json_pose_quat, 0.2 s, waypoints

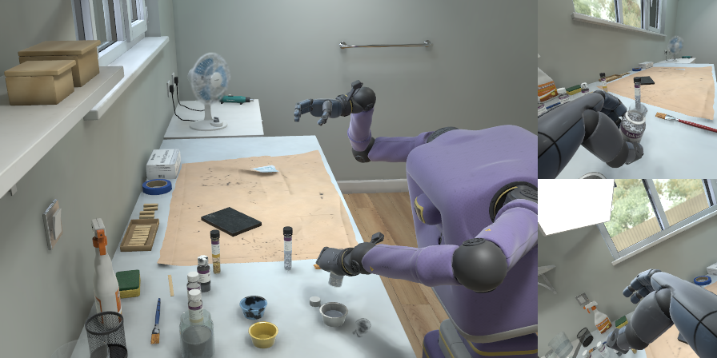R 533 -208 416, 51 79 -34, 85 -50 13, 57, tips 17 4 106, 26 77 107, 7 77 107. L 495 102 106, -23 -58 -78, -84 52 -14, 27, tips 17 -17 106, 26 -59 106, 7 -60 106. Camera 723 1364 828, -4 -93 -35, -100 5 -1
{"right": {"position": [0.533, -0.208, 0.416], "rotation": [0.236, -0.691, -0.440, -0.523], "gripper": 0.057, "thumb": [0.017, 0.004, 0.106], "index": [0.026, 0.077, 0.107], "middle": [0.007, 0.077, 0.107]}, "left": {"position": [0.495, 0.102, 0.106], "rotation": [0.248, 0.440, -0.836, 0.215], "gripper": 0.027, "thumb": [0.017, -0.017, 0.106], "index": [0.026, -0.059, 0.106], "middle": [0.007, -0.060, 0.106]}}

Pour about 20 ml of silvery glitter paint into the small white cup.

{"right": {"position": [0.543, -0.198, 0.386], "rotation": [0.254, -0.680, -0.458, -0.513], "gripper": 0.061, "thumb": [0.017, 0.001, 0.105], "index": [0.026, 0.078, 0.107], "middle": [0.007, 0.078, 0.107]}, "left": {"position": [0.478, 0.078, 0.101], "rotation": [0.287, 0.475, -0.794, 0.247], "gripper": 0.013, "thumb": [0.018, -0.033, 0.102], "index": [0.026, -0.048, 0.102], "middle": [0.007, -0.053, 0.104]}}
